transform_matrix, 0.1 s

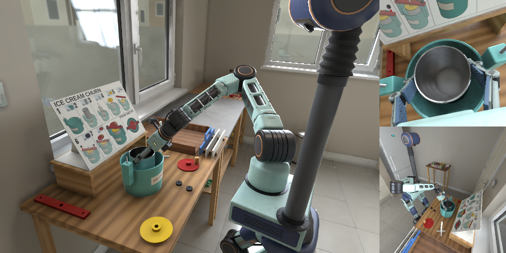R 544 79 142, 63 9 -77, 14 -99 0, 109. Base. Camera -73 742 687, 46 -79 -40, -86 -51 4
matrix: 0.763 0.143 0.630 0.544 0.109 -0.990 0.093 0.079 0.637 -0.002 -0.771 0.142; gripper: 0.109
base: 0.000 0.000 0.000

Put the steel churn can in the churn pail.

matrix: 0.764 0.145 0.629 0.544 0.110 -0.989 0.094 0.079 0.636 -0.002 -0.772 0.134; gripper: 0.100
